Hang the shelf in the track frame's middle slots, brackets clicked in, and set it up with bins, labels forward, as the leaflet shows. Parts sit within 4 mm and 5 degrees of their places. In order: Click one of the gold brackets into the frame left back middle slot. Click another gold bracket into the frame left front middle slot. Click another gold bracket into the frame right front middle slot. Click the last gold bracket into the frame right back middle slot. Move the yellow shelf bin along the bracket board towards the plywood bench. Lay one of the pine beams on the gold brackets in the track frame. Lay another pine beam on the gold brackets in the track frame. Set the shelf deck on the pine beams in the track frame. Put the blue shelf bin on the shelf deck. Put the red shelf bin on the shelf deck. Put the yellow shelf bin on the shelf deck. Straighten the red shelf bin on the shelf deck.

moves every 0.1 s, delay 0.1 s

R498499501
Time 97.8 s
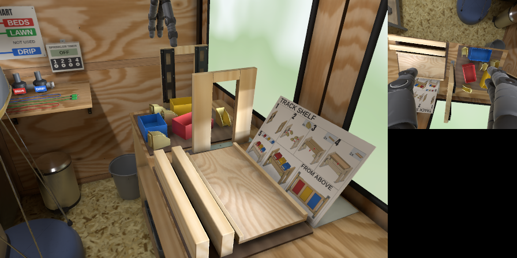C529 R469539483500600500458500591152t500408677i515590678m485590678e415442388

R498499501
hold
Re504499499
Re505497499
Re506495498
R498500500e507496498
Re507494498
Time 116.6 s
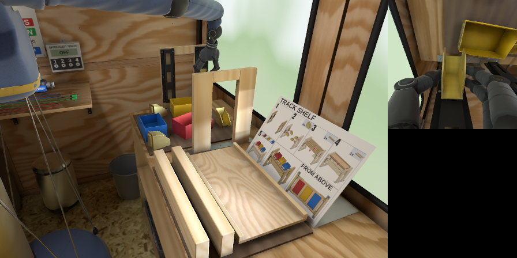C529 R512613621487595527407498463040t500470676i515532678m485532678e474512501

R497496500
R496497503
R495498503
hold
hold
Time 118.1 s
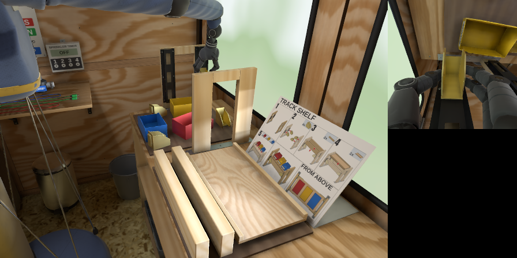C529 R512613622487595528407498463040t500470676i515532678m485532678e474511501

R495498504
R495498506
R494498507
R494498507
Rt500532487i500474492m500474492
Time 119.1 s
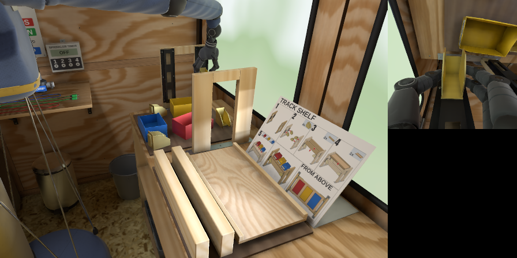C529 R511612623487595527407498463040t500470676i515532678m485532678e472511504

R499498495
hold
R498499496
hold
hold
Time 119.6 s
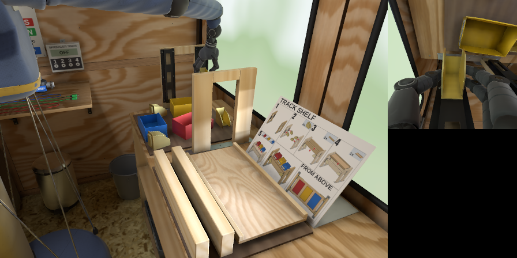C529 R511612623487595528407498462040t500470676i515532678m485532678e474511502

R498499497t500517495i500487497m500487497
R498499497t500501500i500499500m500499500
Rt500498500i500501500m500501500
Rt500498500i500503500m500503500
Rt500497500i500504500m500504500
R498500499t500492500i500508500m500508500
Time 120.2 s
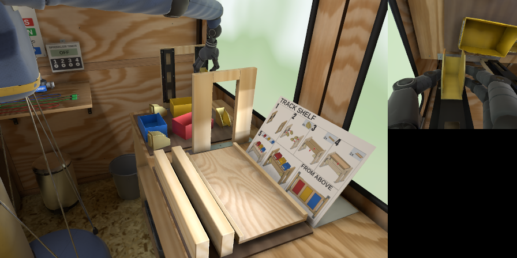C529 R512612622487595528407498463047t500466676i515535678m485535679e474511501

Rt500489500i500508500m500508500
Rt500492500i500506500
hold
R498497498i500501500
R500486496
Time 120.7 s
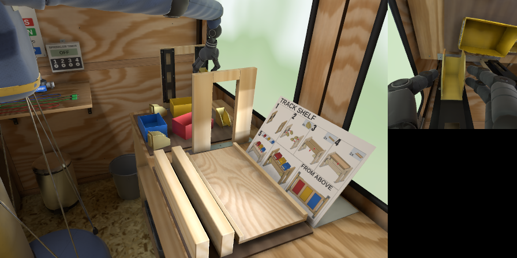C529 R511612622486595528407498462063t500457676i515542678m485543679e474511501

R499474491500498500500
R492469482500492499500
R482472473500485499500
R472486468500478499500
R464500466501472498500e517494473
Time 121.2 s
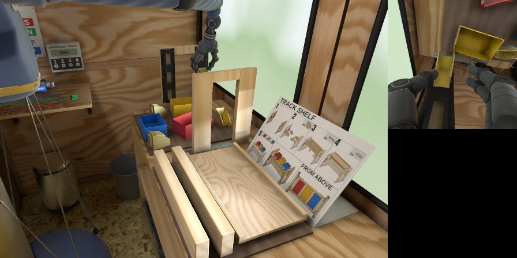C529 R505601611483595525417500444064t500456676i515542678m485543679e485504486

R460507468501470498500
R459508469501470499500
R456511472501470499500
R455512475501470499500
R453513479501470500500
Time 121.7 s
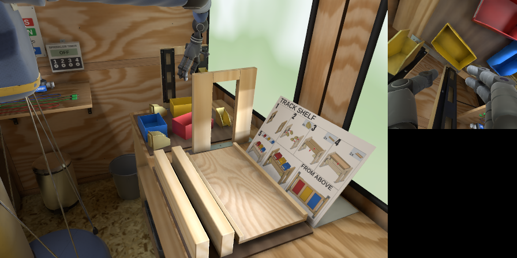C529 R482607594477596516459505409064t500456676i515543678m485543679e491502474

R452514482502470500500
R451516486502471500500
R450517489502472500500
R454519491502471500500
R460521493502471500500
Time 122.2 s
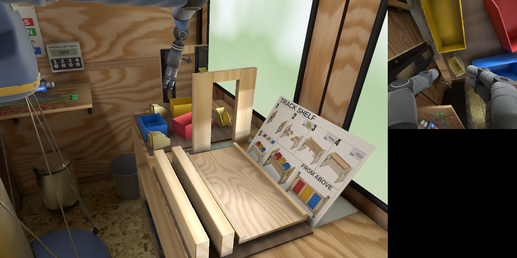C529 R457616586472596505512509401064t500456676i515543678m485543679e490503478

R468524496502471500500e486500525
R476525499502472501500e485502527
R484524501502474501500e484503525
R491522502502478501500
R496513503502485500500
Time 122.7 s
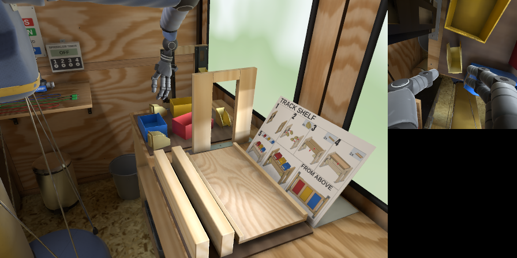C529 R446629586471596495559513420064t500456676i515543678m485543679e482504490

R497511501501491500500
hold
hold
hold
R499499500
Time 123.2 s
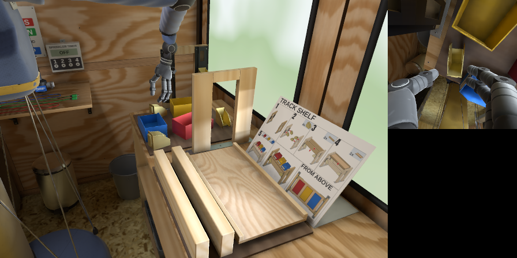C529 R446632586472596493565514425064t500456676i515543678m485543679e481505493

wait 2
R498509500
R498518500500500499500
R498523500
R499524500
R499525500
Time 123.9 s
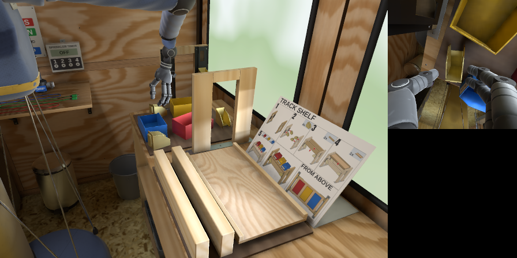C529 R446641586472596493565513425064t500456676i515543678m485543679e479511494

R498523500t500504500i500496500m500495499
R499516500t500505500i500495500
R498511499t500505500i500495500m500495500
Rt500505500i500495500m500495500
Rt500505500i500495500m500495500
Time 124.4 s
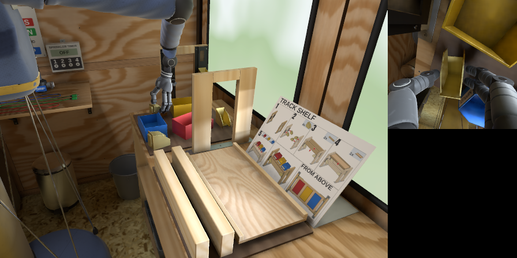C529 R446651586472596493565513425055t500461677i515538678m485538678e477516495

Rt500505500i500495500m500495500
Rt500505500i500495500m500495500
Rt500501500i500495500m500495500
Ri500499500m500499500
Rt500512497i500491498m500491498
Rt500525492i500482495m500483495
